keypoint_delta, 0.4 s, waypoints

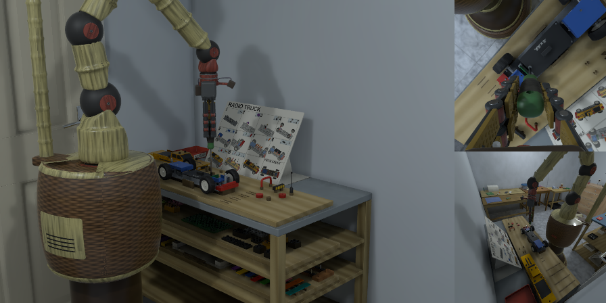R -68 464 2143, 0 100 -1, 0 1 100, 31. Camera 697, 0 25 97, 100 1 0

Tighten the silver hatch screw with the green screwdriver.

R500505500504501530495501468
